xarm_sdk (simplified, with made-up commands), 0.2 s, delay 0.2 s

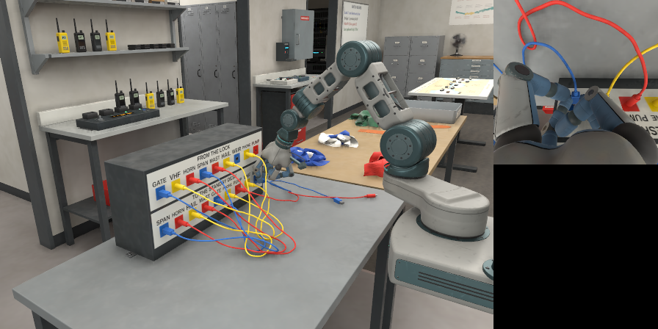R 675 -154 78, 43 -1 -90, 64 71 30, 26, tips 0 -25 127, -23 0 98, 0 20 157, -20 0 157. Base. Camera -8 963 571, 54 -78 -31, -83 -56 -2
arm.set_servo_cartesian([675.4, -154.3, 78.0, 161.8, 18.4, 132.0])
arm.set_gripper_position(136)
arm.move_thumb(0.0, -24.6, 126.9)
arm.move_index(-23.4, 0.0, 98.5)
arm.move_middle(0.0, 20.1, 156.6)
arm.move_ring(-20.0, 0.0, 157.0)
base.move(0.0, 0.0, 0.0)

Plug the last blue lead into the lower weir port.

arm.set_servo_cartesian([690.6, -152.3, 78.7, 161.7, 18.5, 132.0])
arm.set_gripper_position(56)
arm.move_thumb(0.0, -24.7, 127.0)
arm.move_index(-23.4, 0.0, 98.4)
arm.move_middle(0.0, -0.6, 145.3)
arm.move_ring(1.0, 0.0, 145.5)
